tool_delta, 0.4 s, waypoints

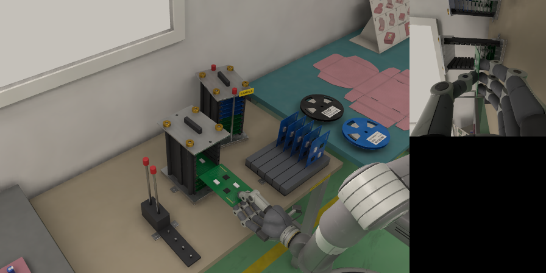R 133 950 792, -64 7 77, 4 100 -5, 0, tips 0 -10 175, 30 9 177, 0 9 178, -30 9 178. Base. Camera 1826, 1 66 75, 100 -1 0

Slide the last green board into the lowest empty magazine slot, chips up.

R501500507499499499501t500521489i500490495m500488495r500490496 B500500500
